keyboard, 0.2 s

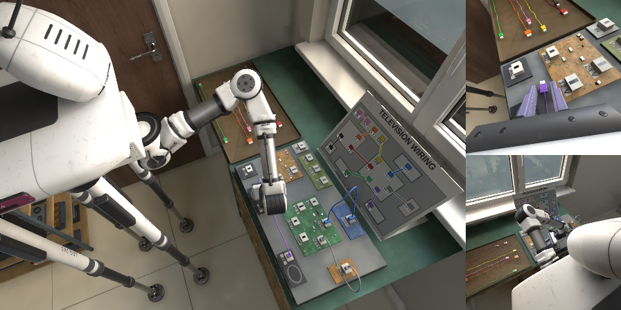R 18 955 497, -9 70 71, 99 0 13, 27. Base. Camera 1006, -9 83 54, 99 11 0

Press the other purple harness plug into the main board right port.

> a2 f3 i1 e1
